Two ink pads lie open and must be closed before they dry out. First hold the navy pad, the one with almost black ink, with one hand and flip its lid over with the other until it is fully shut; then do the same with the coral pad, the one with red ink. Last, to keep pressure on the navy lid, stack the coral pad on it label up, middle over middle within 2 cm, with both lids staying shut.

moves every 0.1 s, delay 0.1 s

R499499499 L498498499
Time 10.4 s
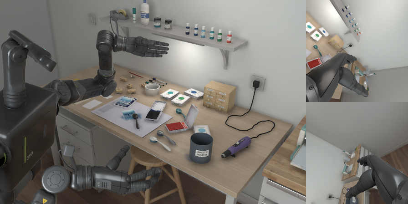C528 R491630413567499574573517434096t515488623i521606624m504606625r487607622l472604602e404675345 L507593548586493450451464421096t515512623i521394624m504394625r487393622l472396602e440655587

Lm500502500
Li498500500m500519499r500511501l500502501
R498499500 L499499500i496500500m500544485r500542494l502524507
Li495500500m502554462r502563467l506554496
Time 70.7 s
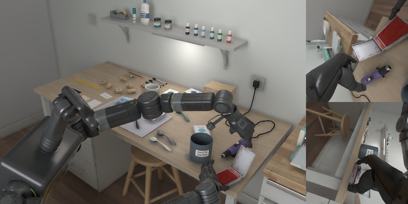C528 R565708476574548547449493586085t517505625i522591628m504617622r486619616l468607601e472689407 L592683512520581556429472565056t515500625i515403626m506457574r490460566l479461559e496651529

Ri500491501m500502500r500503499l500502499 Li500500499
Rt501508500m500502500r500503499
hold
Rm500504499r500504498l499504497 L497498499
L491496496499503502500
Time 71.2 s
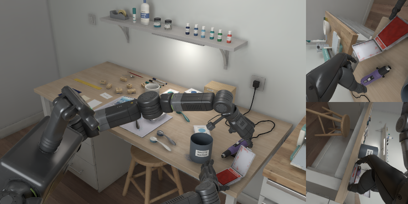C528 R565708476574548547449493586086t517505625i523591628m504620622r485624614l468608600e472689407 L592683512520581556429472565058t515503625i515403625m506456574r490460566l478461559e496651529

L484494492498505505500
Rl499504497 L475491487496509508500
L469489482495511510500
Rl498504497 L466493479495512512500
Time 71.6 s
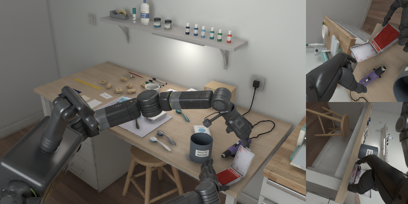C528 R565707476574548547449493586088t517505625i523591628m504623621r485627612l467612597e472689407 L586681509518583552436470571058t515503625i514403625m506456574r490460566l478461559e495650532

L467500478495512512500
L471506478495513512500
L476510480495513512500
L481515481495513513500
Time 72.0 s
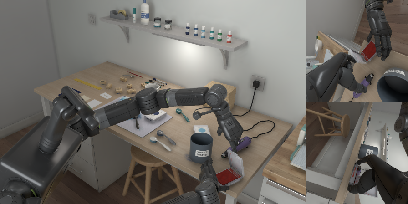C528 R565708476574548547449493586088t517504625i523591628m504623621r485627612l465615595e472689407 L574681500513589543454467583058t515503625i515403625m506456574r490460566l478461559e494650536

L486518483495512512500
L491521486495511511500
L494523488495511510500
L495520491496508507500
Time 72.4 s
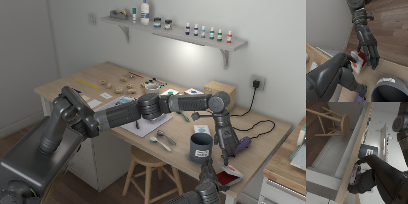C528 R565708476574548547449493586088t517504625i523591628m504623621r485627612l465615595e472689407 L567690492503594534479468592058t515503625i515403625m506456574r490460566l478461559e497656530

L496514494498504504500e503506490
L497510496
L497509497
L497509498
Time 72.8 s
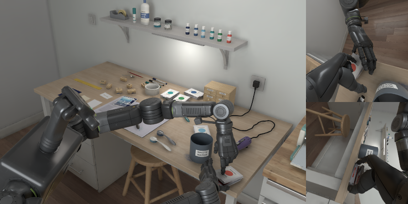C528 R565708476574548547449493586088t517504625i523591628m504623621r485627612l465615595e472689407 L566696489499595531486469594058t515503625i515403625m506456574r490460566l478461559e497658529

L498507499
L498507500
L499507500
L499507501i500499500
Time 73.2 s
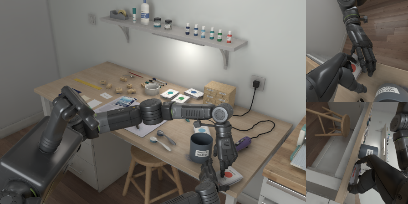C528 R565708476574548547449493586088t517504625i523591628m504623621r485627612l465615595e472689407 L566699489500595530486470594058t515503625i515404625m506456574r490460566l478461559e497660530

hold
hold
Rt501505500i500496500l500502498 L502495503502498497500t500503500i499494500
Rt500501500i500499500l500501500 L505487504501497494500i499493499
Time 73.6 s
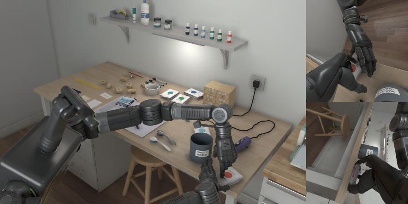C528 R565708476574548547449493586088t517504625i523591628m504623621r485627612l465615595e472689407 L566699489500596529486471595058t515504625i515405626m506456574r490460566l478461559e497660531

Rt500499500i500501500 L506484501500495491500i500495499
R497497499t500498500i500501500 L505487497499494489500i501500500
R496495498i500501500l500499501 L504494494499494487500
R495492497i500501500 L504500491498494487500
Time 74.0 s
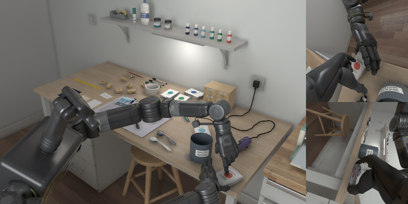C528 R565707476574548547449493586091t517502624i523592628m504623621r485627612l465615594e472689407 L569695489509595529476474594064t515506625i515398625m506456574r490460566l478461559e496659535

R491488494t500498500i500501500m500497501r500497502l501498502e500500485 L504504489498494487500
R486485491t499493500i499503499m500490502r501489505l503495504e499501473 L503505490498494487500e496504512
R480485483t499493500i499504499m500485503r502483507l504494504e496503463 L502505491498495487500e496503512
R475488477i499505499m500485503r502483506l504491506e493506460 L501505491498495488500
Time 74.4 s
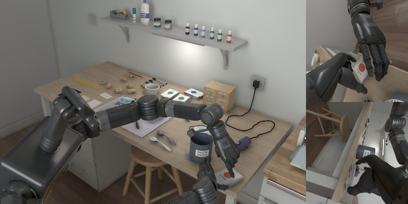C528 R562703474574548547449493586093t516498624i523594627m504619623r486623615l467612597e471690399 L572696485524593528464482591063t515506625i515399625m506456574r490460566l478461559e494660542

R474492473500499500500i499504499m500489502r501487504l503494504e490509460 L500506492498494488500
R475495473i499502499m500493501r500492502e489510465 L499506495498494488500
R478496474r500495501l502496502e488509469 L498506497498495488500
R480496477501499500500m500498500 L497504498498496489500
